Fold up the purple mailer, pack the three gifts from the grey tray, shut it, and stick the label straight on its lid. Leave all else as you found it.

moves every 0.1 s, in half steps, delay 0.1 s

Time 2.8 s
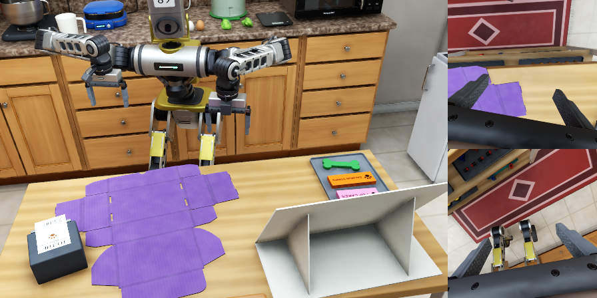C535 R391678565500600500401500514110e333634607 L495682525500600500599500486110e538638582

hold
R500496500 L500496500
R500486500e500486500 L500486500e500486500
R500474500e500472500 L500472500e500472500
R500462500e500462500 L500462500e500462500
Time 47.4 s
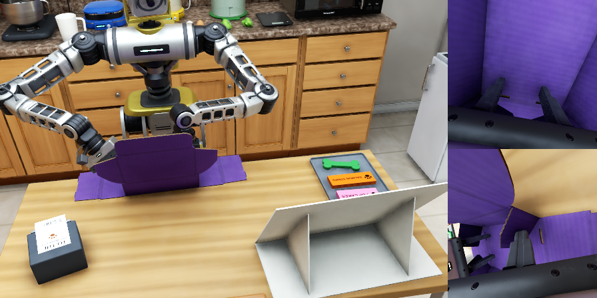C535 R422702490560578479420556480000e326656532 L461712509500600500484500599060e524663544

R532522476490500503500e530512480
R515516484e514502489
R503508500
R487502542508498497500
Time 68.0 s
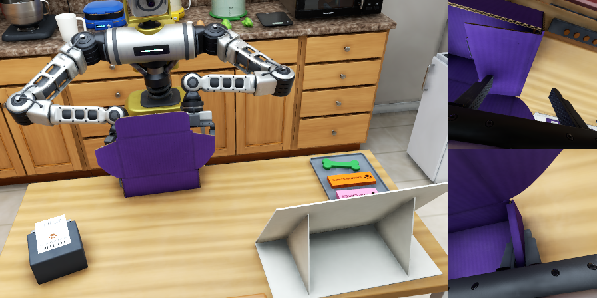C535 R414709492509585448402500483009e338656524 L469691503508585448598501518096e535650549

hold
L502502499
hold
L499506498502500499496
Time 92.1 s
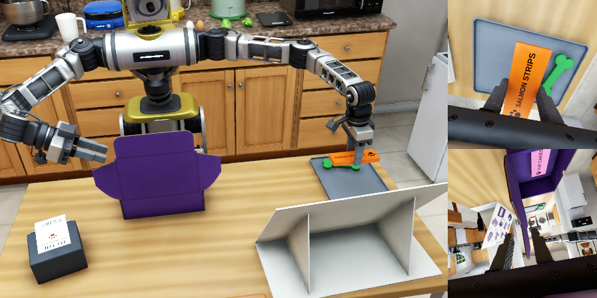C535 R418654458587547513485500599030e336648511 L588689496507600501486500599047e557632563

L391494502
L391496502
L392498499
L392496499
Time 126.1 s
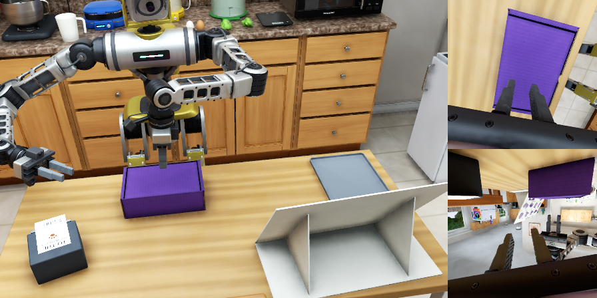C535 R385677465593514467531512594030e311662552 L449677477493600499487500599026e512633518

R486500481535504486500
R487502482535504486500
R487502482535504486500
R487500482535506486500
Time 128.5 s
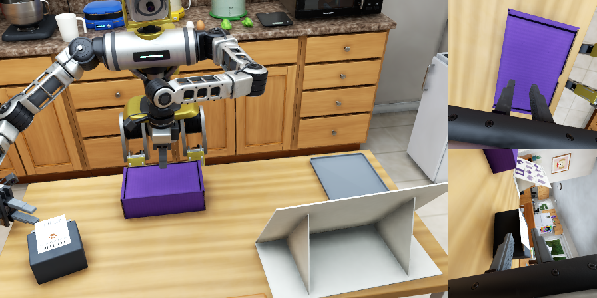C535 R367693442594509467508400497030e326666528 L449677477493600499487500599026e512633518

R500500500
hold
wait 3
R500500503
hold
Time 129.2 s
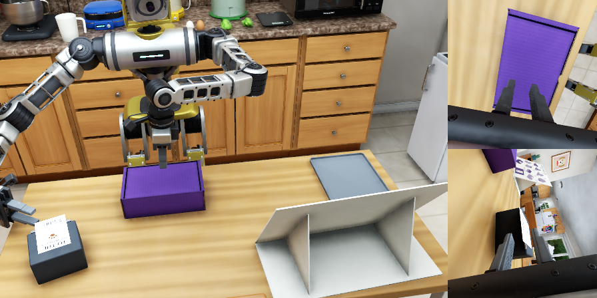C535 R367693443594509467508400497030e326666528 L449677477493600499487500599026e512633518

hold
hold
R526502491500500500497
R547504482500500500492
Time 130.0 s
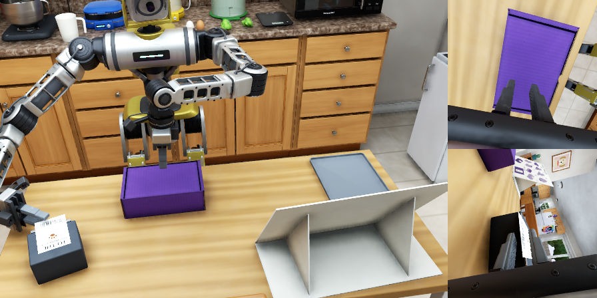C535 R378694439594509467508400497022e330668526 L449677477493600499487500599026e512633518

hold
R498500501500500500478
hold
R500500500
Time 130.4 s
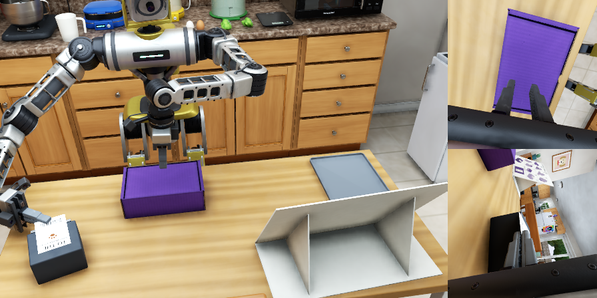C535 R378694439594508467508400497000e330668526 L449677477493600499487500599026e512633518

hold
R500502500
R502494503
R505484506
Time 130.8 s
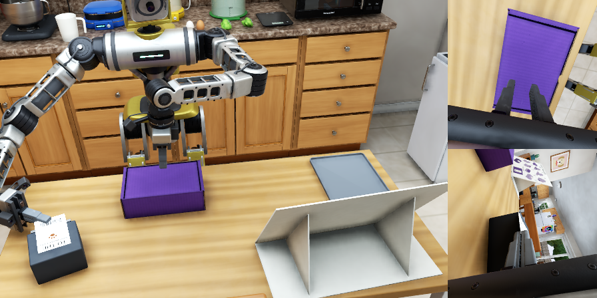C535 R378693439594508467507400496000e330668526 L449677477493600499487500599026e512633518

R512470509
R515462506
R518460504
R520462503
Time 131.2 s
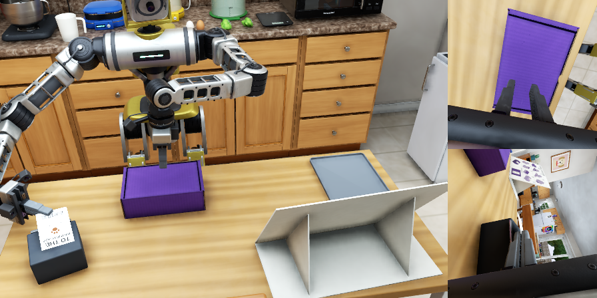C535 R381686440594509467508400497000e325666529 L449677477493600499487500599026e512633518

R513474500
hold
R500500500
hold
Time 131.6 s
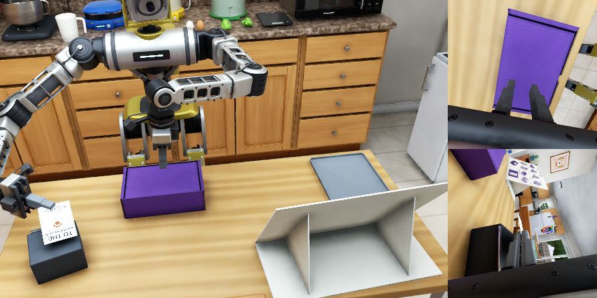C535 R383683440594509467508400497000e324665529 L449677477493600499487500599026e512633518

R502500506500502500500 L497502500
R516500538499506498500e466492538 L483520490
R534500575499510498500 L470534483
R541502594500510500500 L476526488
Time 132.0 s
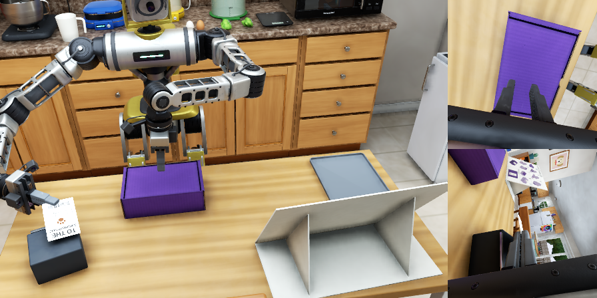C535 R386683448593508463508400497000e318663537 L446681476493600499487500599026e509634516

R544498595500510500500
R545498593500510500500
R545498593500510500500 L500500500
R549498588500510500500 L499500498
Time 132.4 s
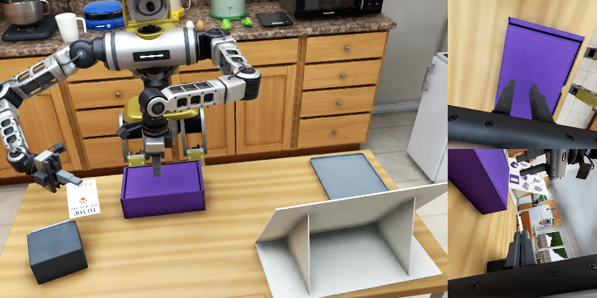C535 R396683469589509455508400496000e309658552 L444682475493600499487500599026e508635516

R560500583500512500500
R573502570500512500500
R584502555499510498500
R593500540499508498500
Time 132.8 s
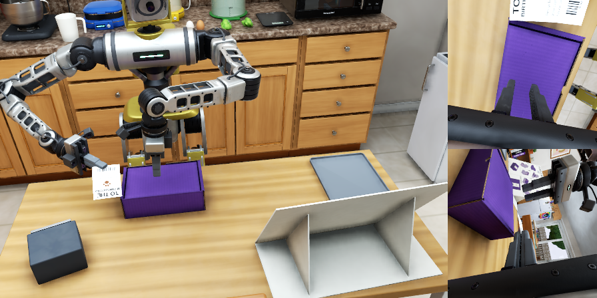C535 R411683484585509448508400496000e310665558 L444682475493600499487500599026e507635516

R597500532500508500500
R599502528500510500500
R595504526500510500500
R573508520
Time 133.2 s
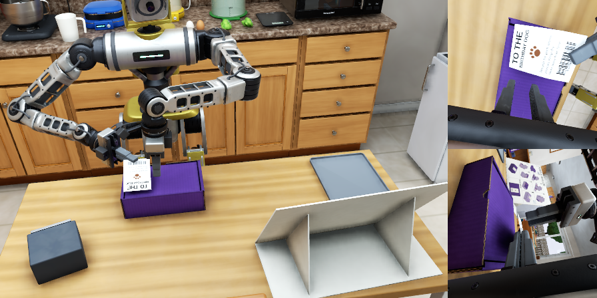C535 R432683490581508442507400495000e323681554 L444682475493600499487500599026e507635516

R545514513501504502500
R522526506
R508534504
R501524502
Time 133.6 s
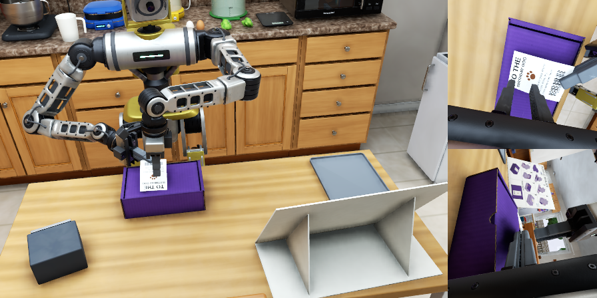C535 R439688492580509440507400495000e330688555 L444682475493600499487500599026e507635516

hold
hold
hold
L492530499
L483556498
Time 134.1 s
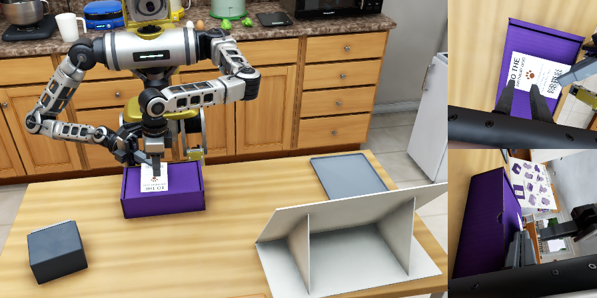C535 R439689492580509440507400495000e330688556 L444682475493600499487500599026e507636516

L486554498
L494536499
R500500500 L500530500
L500528500
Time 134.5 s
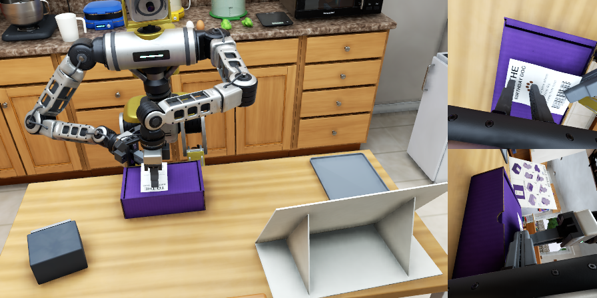C535 R439689492580509440507400495000e330688556 L442692475493600499487500599026e505640516

L500526500
R500494497499500498513
hold
L500518500499500498500
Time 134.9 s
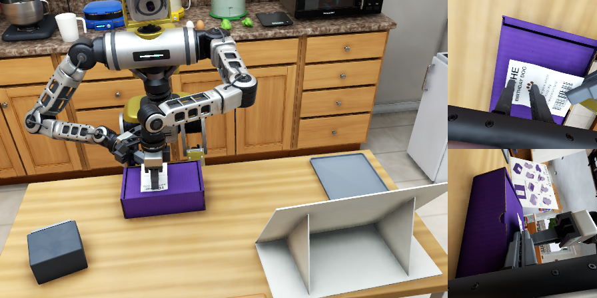C535 R439689492580509441507400495013e329688556 L442694475493600499487500599026e505641516

R500504497
R497504500
R481500512
R462496526
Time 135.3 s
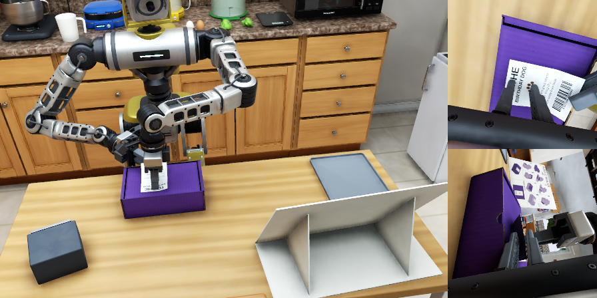C535 R437689493580509440507400495013e328687557 L442694475493600498487501599026e505641516

R453496531
R453494531498498501507 L500514500
R452482523495486506500 L500498500
R449470516491474512510 L500482500
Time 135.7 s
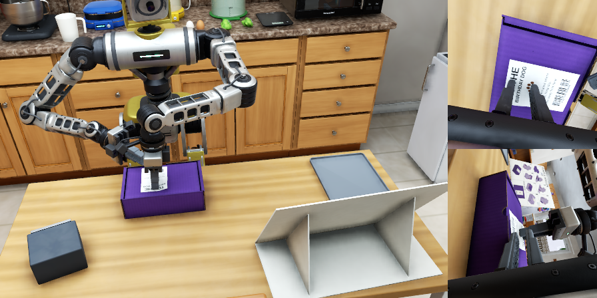C535 R428687500581509442508400496020e318678565 L442694475494600498487501599026e505640516

R447466510486470515500 L499474506
R449466509485470516508 L499478516
R454466505484470515500 L495486539
R456468498481470514508 L492490559
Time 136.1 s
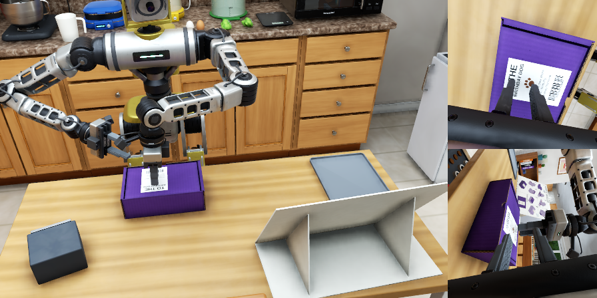C535 R416679502591515462520403511036e306654560 L441689479493600499487500599026e507639516

R459468496477472512500 L494494552
R464468492476474511508 L496500531
R464470489477474512500 L496512515
R464470489475474514508 L498524507
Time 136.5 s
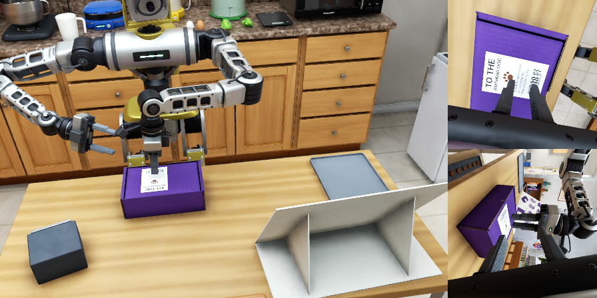C535 R408673501596518477525408529052e303639558 L440689486493600499487500599026e510639517

R466470488474474512500 L500536503
R467474490477476510500 L501540502
R478484494486486505500 L500526500
hold
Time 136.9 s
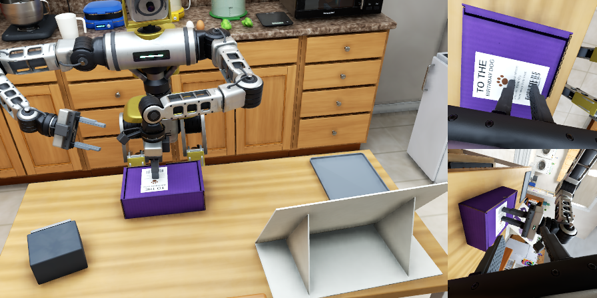C535 R401667499597524491525417550060e303632556 L440694487493600498487501599026e510642517

R500502497500500500500
hold
hold
hold
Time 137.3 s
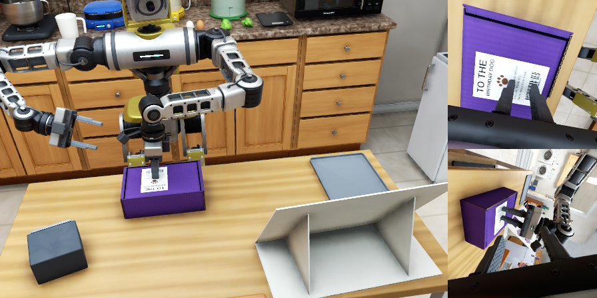C535 R401667499597524491525417550060e303632556 L440694487493600498487501599026e510642517

hold
R501502494
hold
hold
hold
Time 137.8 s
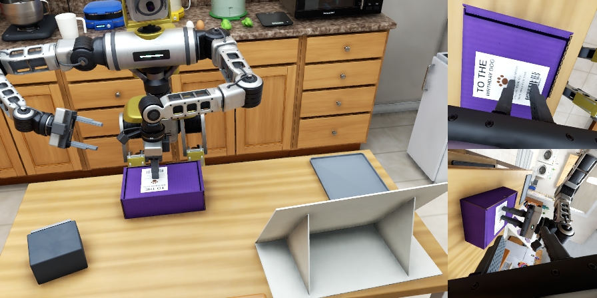C535 R401667498597524491525417550060e303635557 L440694487494600498487501599026e510642517

L503482500
L511446502503500500512
L530430507
L556442518501500502524
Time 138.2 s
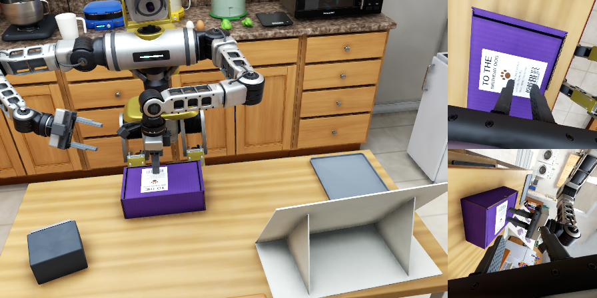C535 R401667498597524491525417550060e303634557 L443685488493600499486500599038e513637518

L576456521
L584460522500500500514
L586462525
L586462525502500499514
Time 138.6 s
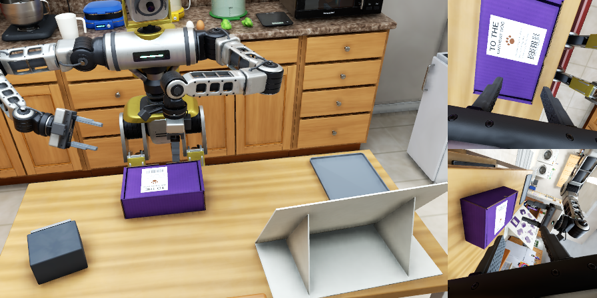C535 R401667498597524491525417550060e303634557 L461676493493600499486500599066e528634526

L586462525
L580464523
L551478514
hold
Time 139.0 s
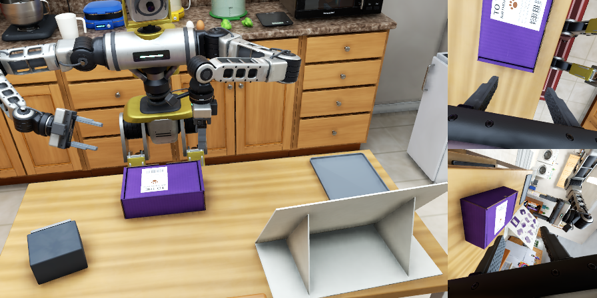C535 R401667498597524491525417550060e303634557 L477669497493600499486500599080e540631535

hold
hold
hold
hold
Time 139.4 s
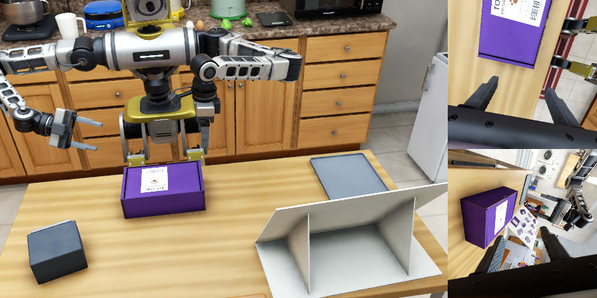C535 R401667498597524491525417550060e303634557 L477669497493600499486500599080e539631535

hold
hold
hold
hold
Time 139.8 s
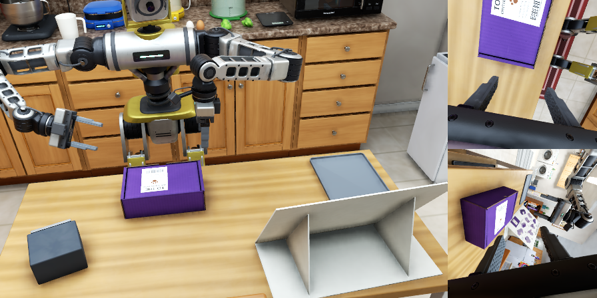C535 R401667498597524491525417550060e303634557 L477669497493600499486500599080e539631535

hold
hold
hold
hold
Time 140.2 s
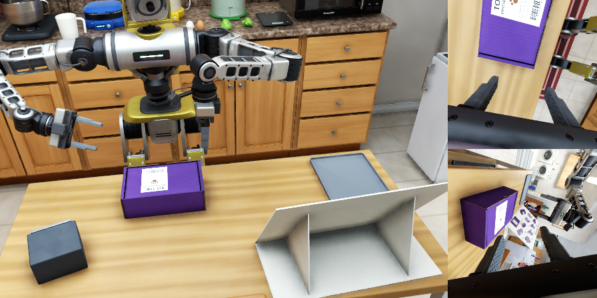C535 R401667498597524491525417550060e303634557 L477669497493600499486500599080e539631535

done
